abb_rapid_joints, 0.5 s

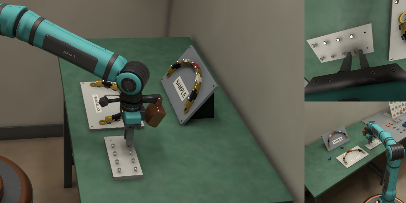R joints 12 3 102 0 74 -28, 670 -134 51, 0 0 -100, -27 96 0, 23. Camera 738 -1435 1027, 0 84 -54, 99 6 9
MoveAbsJ [12.4,3.4,102.2,0.1,74.2,-28.4], vmax, fine, tool0;
g_MoveTo 22.5;

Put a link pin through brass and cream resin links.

MoveAbsJ [12.3,3.6,102.9,0.1,73.4,-28.8], vmax, fine, tool0;
